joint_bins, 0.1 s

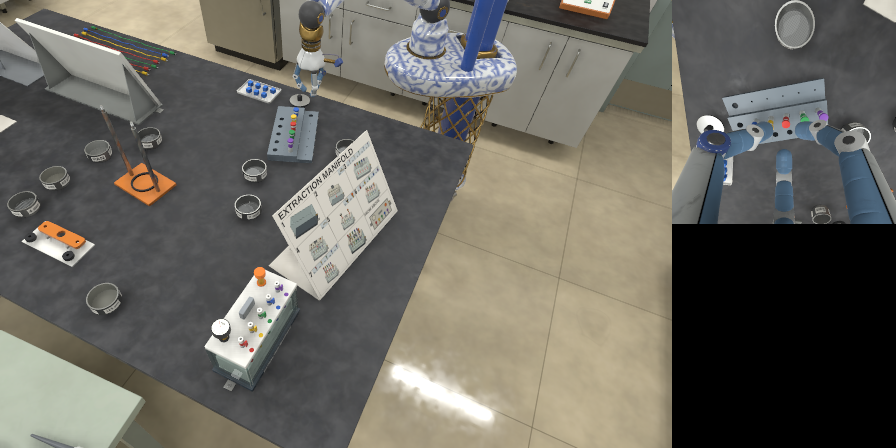R joints -19 53 33 53 -27 80 8, 572 326 1037, 1 0 -100, 80 59 1, 28, tips 0 -22 146, 19 11 147, -19 11 146. Torso joints 575. Base. Camera 731 1608 1924, -13 -61 -78, -99 16 4

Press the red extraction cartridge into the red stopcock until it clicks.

128 128 128 127 128 128 128 50 128 128 128 128 128 128 128 128 128 128 137 126 129
